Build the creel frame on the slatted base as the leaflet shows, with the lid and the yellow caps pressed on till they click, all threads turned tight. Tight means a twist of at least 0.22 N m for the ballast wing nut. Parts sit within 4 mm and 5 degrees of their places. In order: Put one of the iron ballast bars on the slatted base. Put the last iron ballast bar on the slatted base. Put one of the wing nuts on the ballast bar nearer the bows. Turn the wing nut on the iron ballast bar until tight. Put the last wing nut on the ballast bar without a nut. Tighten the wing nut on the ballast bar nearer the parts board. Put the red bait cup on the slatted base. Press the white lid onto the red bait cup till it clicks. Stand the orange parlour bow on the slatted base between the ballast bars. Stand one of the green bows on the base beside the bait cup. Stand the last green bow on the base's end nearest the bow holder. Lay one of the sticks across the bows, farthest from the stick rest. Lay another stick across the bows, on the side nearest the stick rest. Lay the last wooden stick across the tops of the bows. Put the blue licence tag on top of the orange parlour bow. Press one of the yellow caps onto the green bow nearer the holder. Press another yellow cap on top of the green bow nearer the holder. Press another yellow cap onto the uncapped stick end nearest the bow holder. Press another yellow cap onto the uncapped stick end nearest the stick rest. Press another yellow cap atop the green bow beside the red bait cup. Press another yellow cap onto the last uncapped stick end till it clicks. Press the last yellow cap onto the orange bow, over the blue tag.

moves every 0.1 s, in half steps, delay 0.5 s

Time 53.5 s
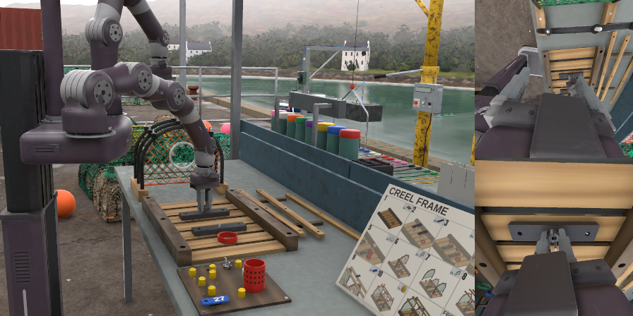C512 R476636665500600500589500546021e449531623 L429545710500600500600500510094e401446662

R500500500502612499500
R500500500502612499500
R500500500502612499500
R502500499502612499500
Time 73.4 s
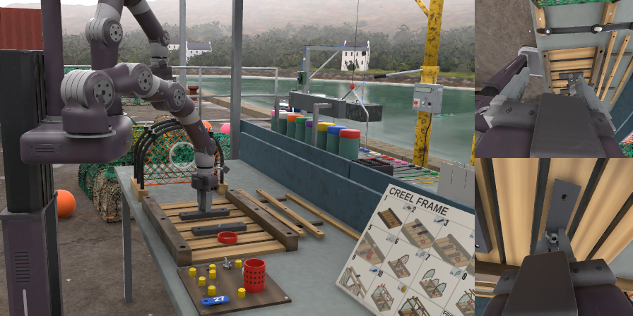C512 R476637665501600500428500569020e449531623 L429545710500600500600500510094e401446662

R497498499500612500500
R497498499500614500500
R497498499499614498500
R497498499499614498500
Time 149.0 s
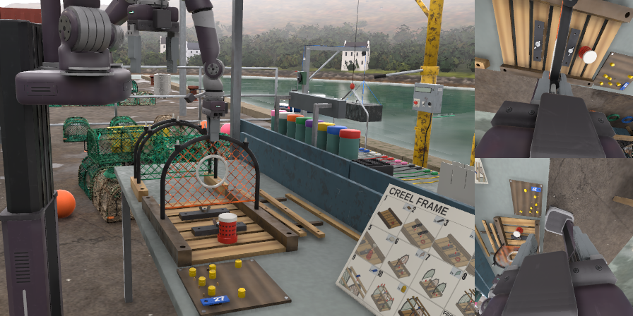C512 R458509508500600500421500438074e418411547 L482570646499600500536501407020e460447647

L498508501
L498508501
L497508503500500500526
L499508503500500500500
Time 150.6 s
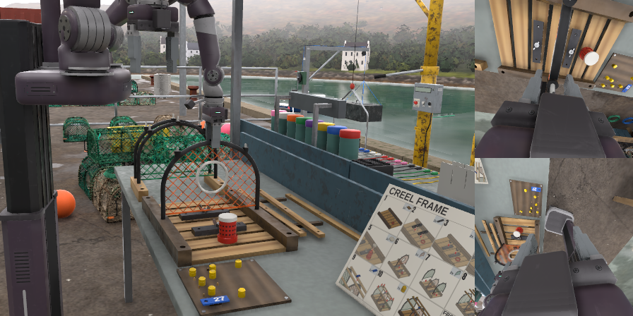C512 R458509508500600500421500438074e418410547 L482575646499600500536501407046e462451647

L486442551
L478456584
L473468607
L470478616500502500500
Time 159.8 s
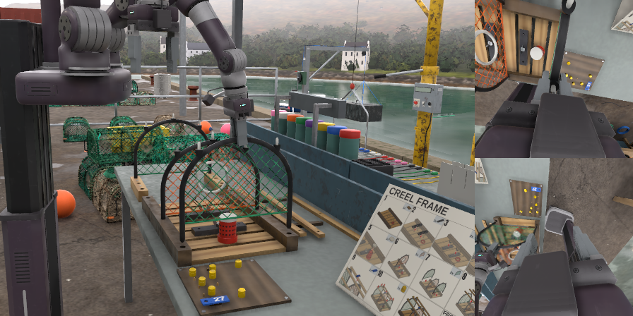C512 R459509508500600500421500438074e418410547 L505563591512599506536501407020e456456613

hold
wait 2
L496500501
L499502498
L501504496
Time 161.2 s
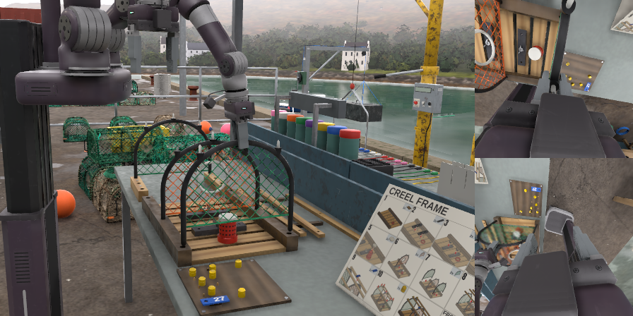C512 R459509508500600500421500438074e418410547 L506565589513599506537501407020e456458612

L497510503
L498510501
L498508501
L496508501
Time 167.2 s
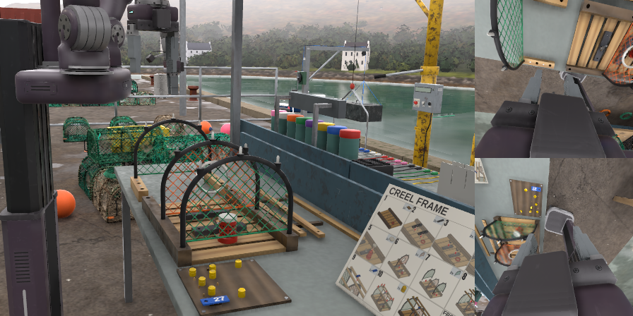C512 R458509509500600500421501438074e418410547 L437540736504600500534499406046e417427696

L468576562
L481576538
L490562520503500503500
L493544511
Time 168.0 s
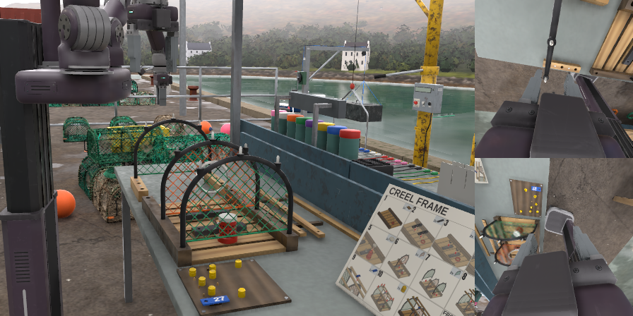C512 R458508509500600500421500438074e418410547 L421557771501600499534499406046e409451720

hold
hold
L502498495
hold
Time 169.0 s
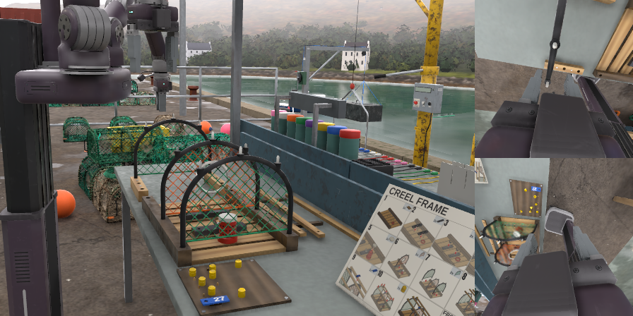C512 R458508509500600500421500438074e418410547 L420562772500600500534500406046e410457722

L546538524
L541542520499502498500
L531544515
L515538507502500499500
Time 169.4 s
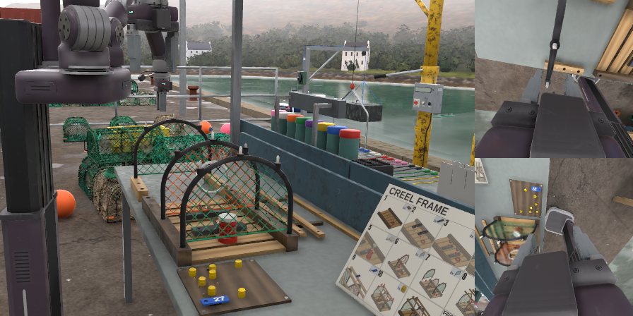C512 R458508509500600500421500438074e418410547 L421562772500600500534500406046e410458722

L505526502
L501512497
hold
hold
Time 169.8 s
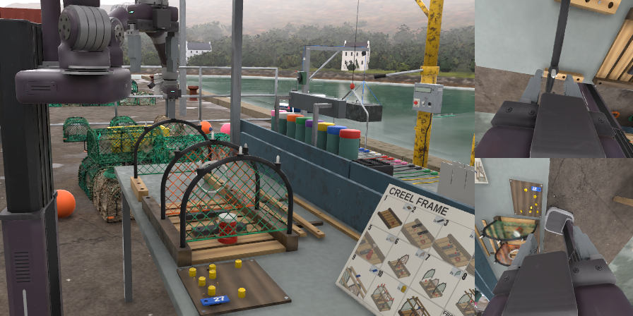C512 R458508509500600500421500438074e418410547 L430571777500600499533499406046e415470725

L497496499500500500460
L497498499500500500460
L499498498500500500468
hold
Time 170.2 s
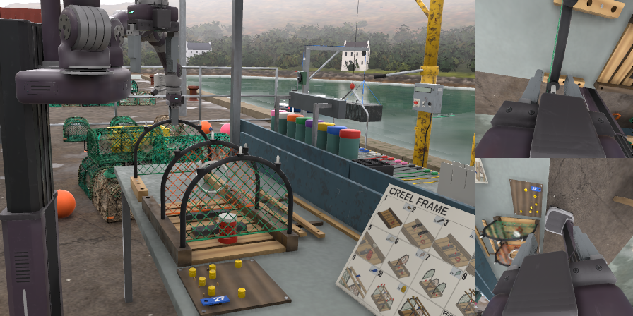C512 R458508509500600500421500438074e418410547 L433577779500600500533500406046e417477726

hold
hold
L499476498
L499452498
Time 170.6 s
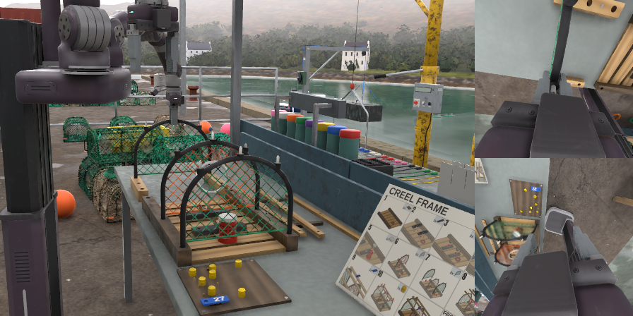C512 R458508509500600500421500438074e418410547 L433577779500600500533500406020e417477726

L499436498
L499434492
L506438475
L516448450
L529468420
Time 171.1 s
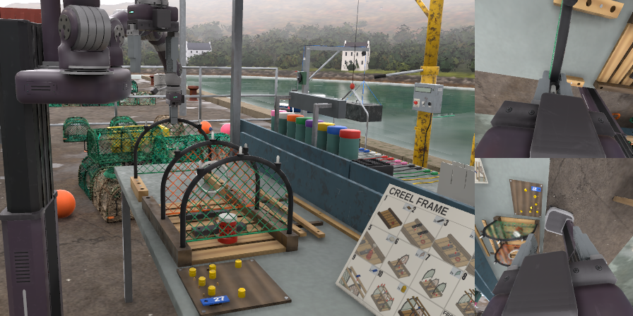C512 R458508509500600500421500438074e418410547 L433574779500600500533500406020e417476726

L538486396500498500500
L542494382
L542496377
L541496380
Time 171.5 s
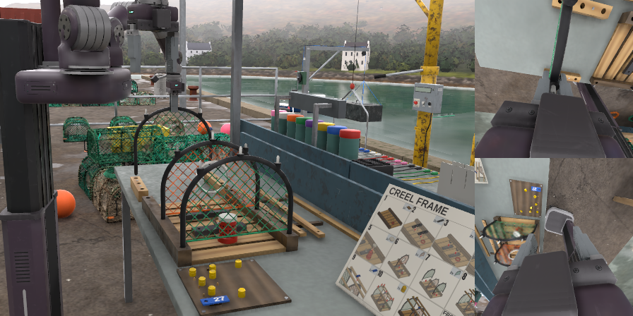C512 R458508509500600500421500438074e418410547 L434562775500600500533500406020e417464723

Re500502500 L541496380496498499500e539460453
L542496382
L543496381
L542496384498500501500
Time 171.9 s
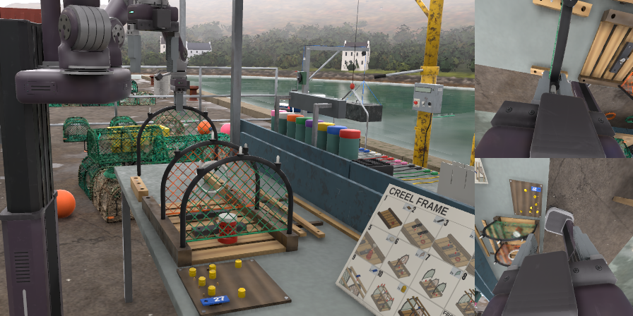C512 R458509509500600500421500438074e418410547 L442559754500600501534501406020e422449713

L539498391
L528510416
L517522445
L508524474500498500500
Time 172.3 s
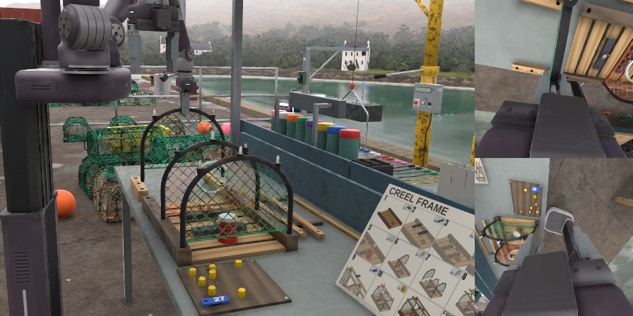C512 R458508509500600500421500438074e418410547 L451558729500600500535500406020e430441703

L502518493
L498508501
L498502501
hold
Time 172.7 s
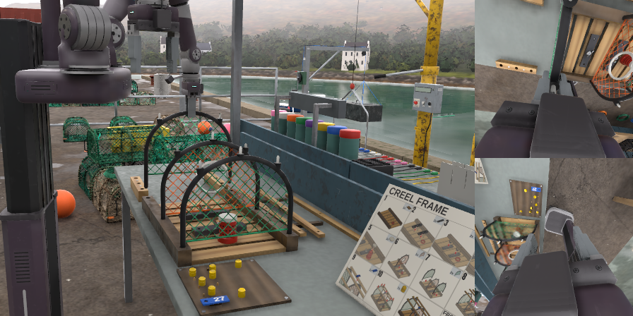C512 R459509508500600500421500438074e418410547 L458560709500600500535500406020e438437691

hold
hold
L498498494499500498500
L499500490
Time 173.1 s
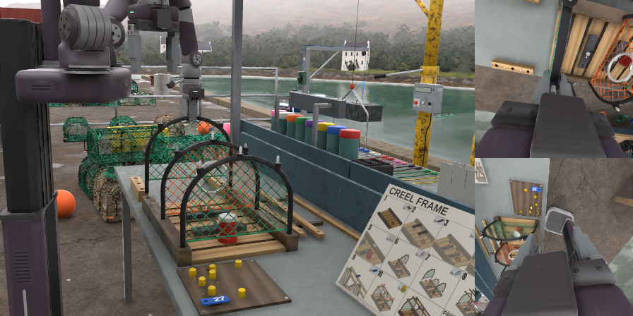C512 R458509509500600500421500438074e418410547 L459563707500600500536500407020e441440691

L498502488501500497500
L498502488
L498500488
L497500491499500498500
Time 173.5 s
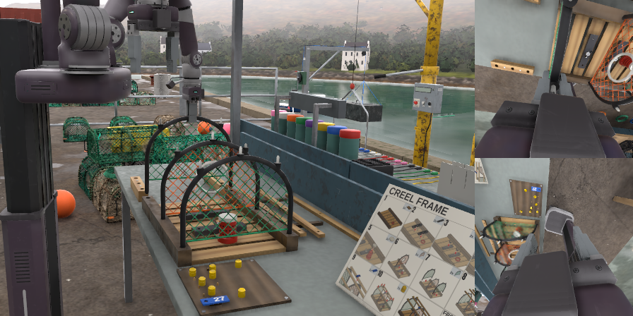C512 R458509509500600500421500438074e418410547 L459563707500600500536500407020e441440691

L498504494
L497508499
L497510499
L497510499
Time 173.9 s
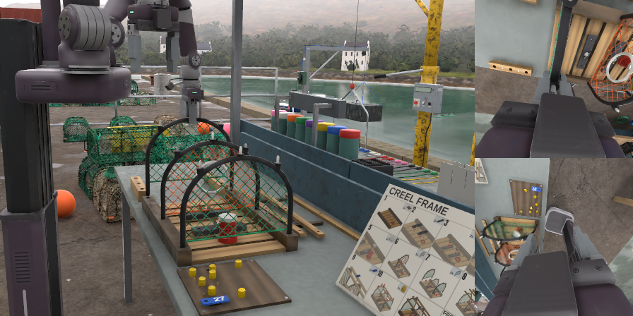C512 R458509509500600500421500438074e418410547 L459564705501600501536500407020e441440690

L497510499
L499508498
L499508498
L500508500
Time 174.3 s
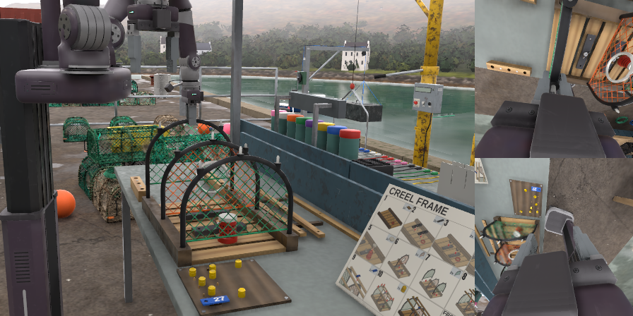C512 R458509509500600500421500438074e418410547 L459566704502600501536500407020e442441690

L497508499
L497508499
L497508499
L497510499
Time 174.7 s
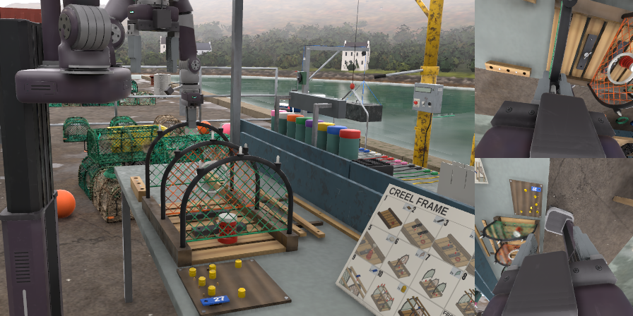C512 R458509509500600500421500438074e418410547 L459569703502600501536500407020e443444691

L497510499
L497508499
L498508501
L500508500
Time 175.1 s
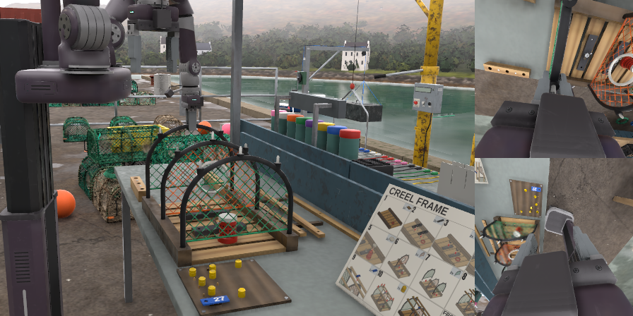C512 R458509509500600500421500438074e418410547 L459571704502600501536500407020e443446691

L499508498
L497508499500500500526
hold
hold
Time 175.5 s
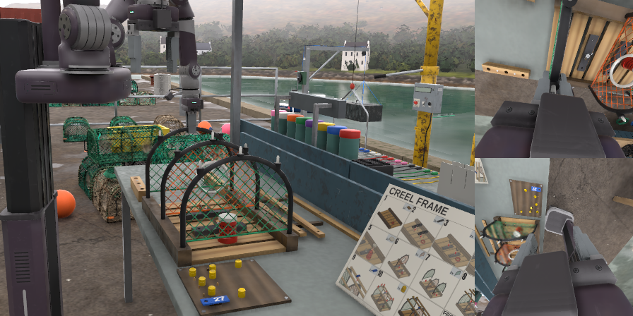C512 R458509509500600500421500438074e418410547 L459574703502600501536500407020e444448692

hold
hold
hold
L499480498
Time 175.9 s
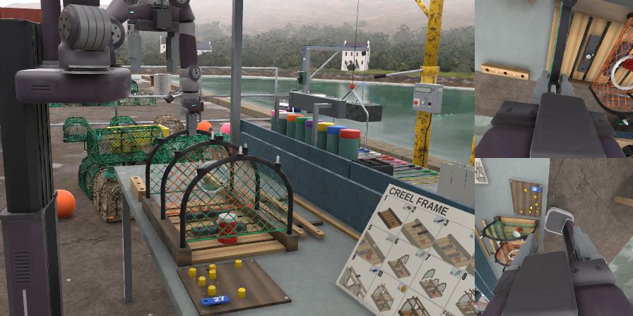C512 R458509509500600500421500438074e418410547 L459576704502600500536500407041e445450693

L499462498
L497448499
L496442501500498500497
L493436515500488500500
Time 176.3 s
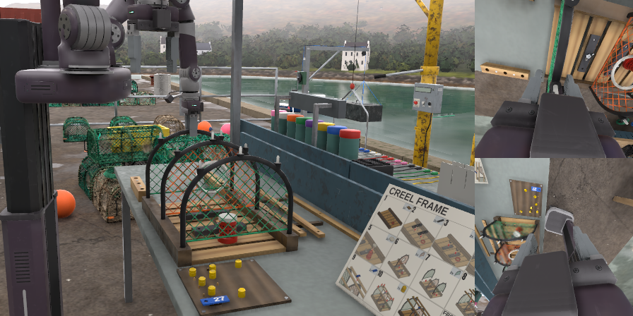C512 R458509509500600500421500438074e418410547 L459576703502600500536500407046e445450693

L488438534500474500500
L485452556500456500500
L484466569498442501500
L483476578499434503500
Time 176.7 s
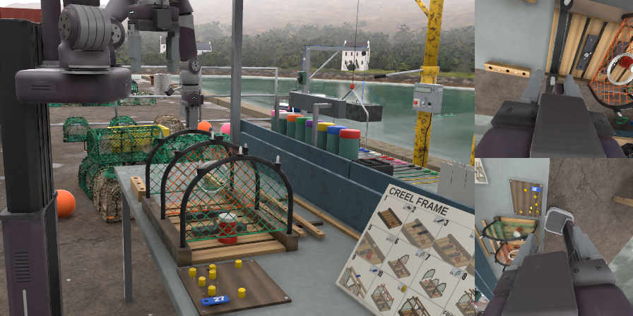C512 R459509509500600500421500438074e418410547 L459567703502600501536500407046e443444691

L481484579499434503500
L481492579500436500500
L483498578500436500500
L482504576501436502500
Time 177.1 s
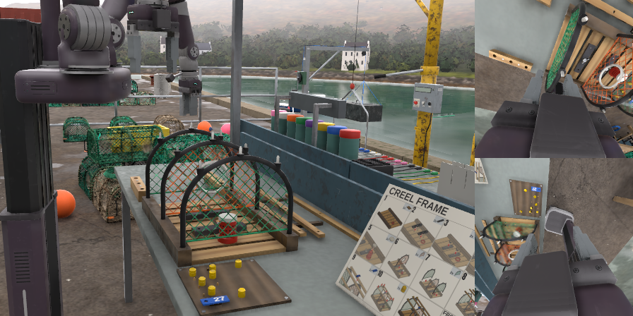C512 R458509508500600500421500438074e418410547 L457556712503600501558500418043e436435690

L482512576501434502500
L484524575500434500500
L484532571502438499500
L485534560502442499500
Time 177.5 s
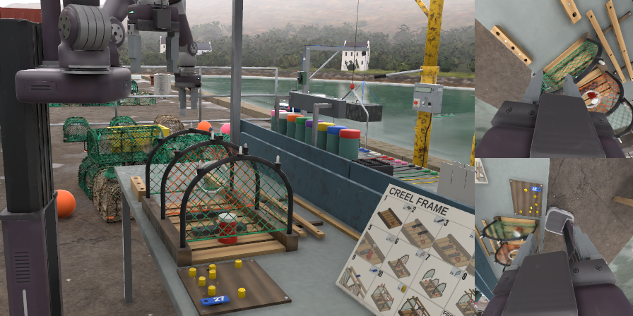C512 R458509509500600500421500438074e418410547 L454553729501600501589499455043e431436698

L488532551502450499500
L492526537502462499500
L495518523500474500500
L497508510
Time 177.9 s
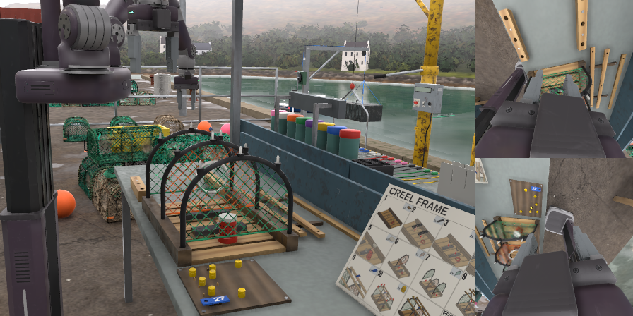C512 R458509509500600500421500438074e418410547 L450557746500600500600500502043e428443707

L498500501502496499500
L499498498502500499500
hold
hold
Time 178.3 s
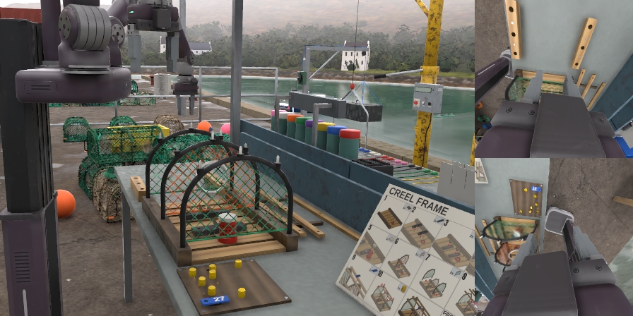C512 R458508509500600500421500438074e418410547 L448564756500600500594500535043e427453714

B503496500
B509490500
B516483500
B522476500
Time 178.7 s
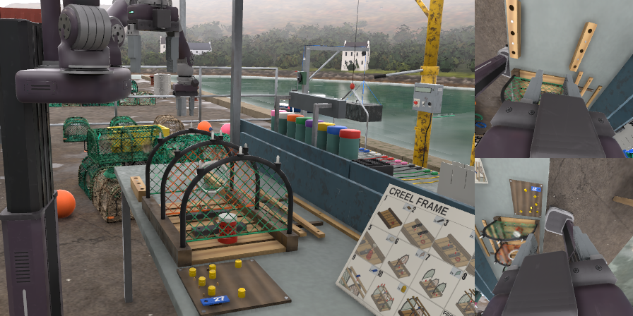C512 R458509509500600500421500438074e418410547 L448564757500600500592500538043e427455715

B528470500
B534464500
B538459500
B541455500
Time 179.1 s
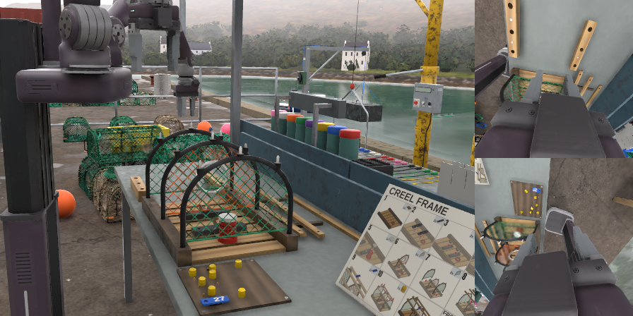C512 R460508507501600500421501438074e420410545 L450565755500600500592500538043e429455713

L499498498 B544452500
B546450500
B547449500
B547449500
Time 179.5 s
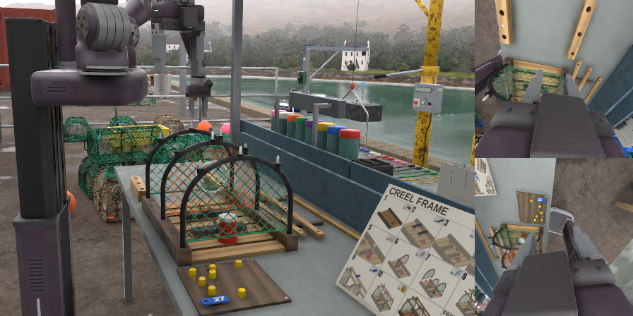C512 R475508495500600500421501438074e433411535 L465564742500600500593500538043e442454702

B547450500
B545452500
B541455500
B538458500
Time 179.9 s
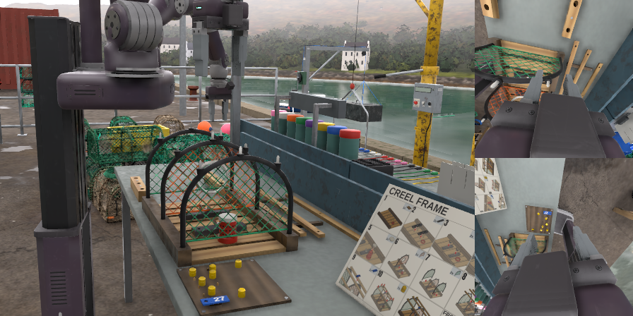C512 R497508477500600500421500438074e455410517 L487564725500600500593500538043e463455685

B534463500
B528470500
B523475500
B517482500
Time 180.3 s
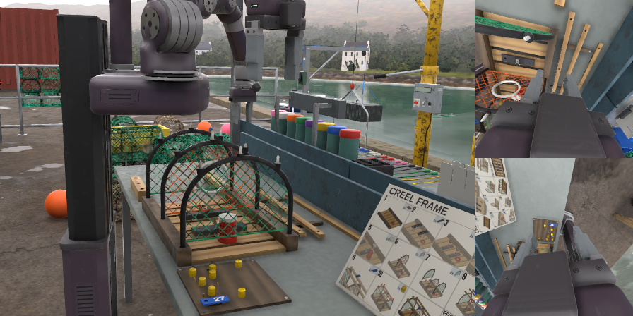C512 R521509459500600500421500438074e477410499 L510564706500600501593500538043e486455667

B511489501
hold
hold
hold
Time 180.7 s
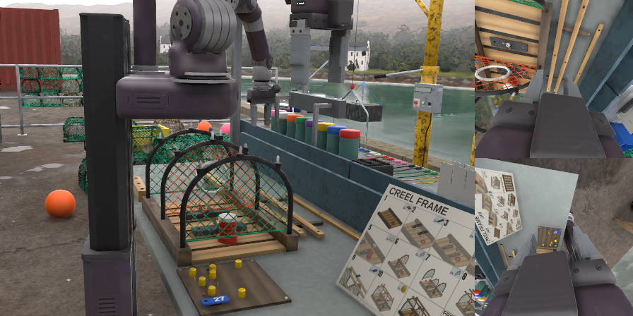C512 R536509445500600501421500438074e494410486 L526564693500600501593500538043e503455653

hold
hold
hold
hold
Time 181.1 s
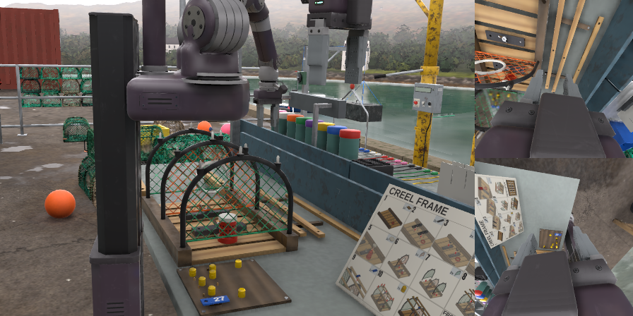C512 R541509442500600500421500438074e500410481 L530564690500600501592500538043e508454649

hold
hold
hold
R497504499 L497502499
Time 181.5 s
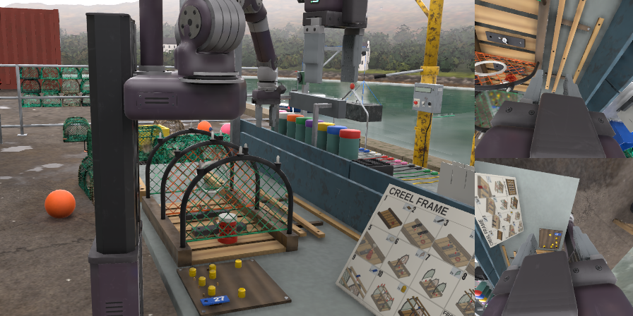C512 R540508443500600500421500438074e500410481 L529564691500600500592500538043e508455649

R499518498e500518500 L499516498e500518500
R499534496e500536500 L499532498e500534500
R499546496e502544499 L499544498e500546500
R499550498e503544497 L499550498e501548502
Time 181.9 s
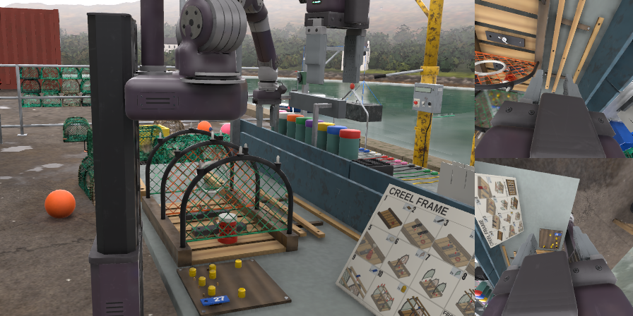C512 R540509443500600500421500438074e500410481 L529564691500600500592500538043e508455649

R497546499e502542499 L499546498e501546502
R497542499e500542500 L499542498e500544500
R499540498e500542500 L497538499e499540498
R499538498e499542503 L497534499e499538498
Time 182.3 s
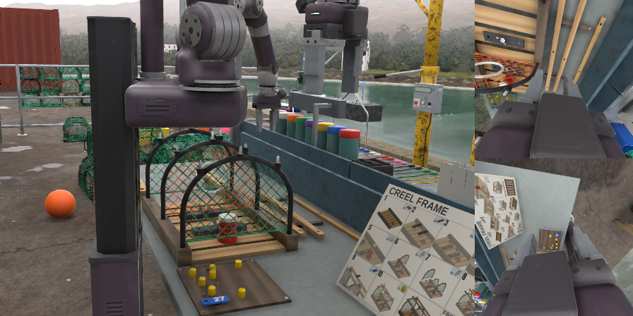C512 R540514443500600500421500438074e500414481 L529570691500600500592500538043e508459649

R499528496e494538506 L499524498e499530496
L499512496
L499500498
R497500499
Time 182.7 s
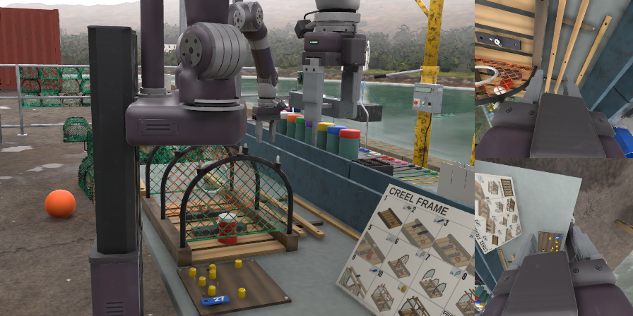C512 R540524443500600500421500438074e501423480 L529580691500600500592500538043e509469649

R497502499
hold
L497502499
L497524499
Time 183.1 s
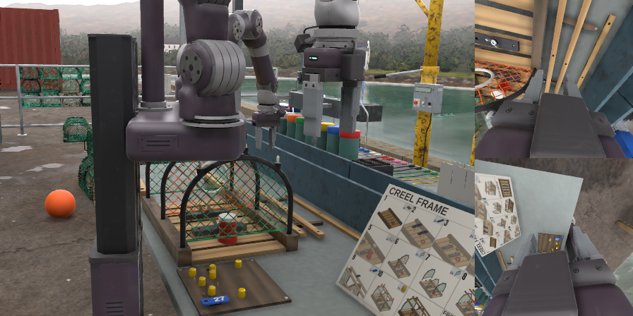C512 R540529443500600500421500438074e500431481 L529584691500600500592500538043e508475649

L497550499
L497580499
L497600499
L497614499
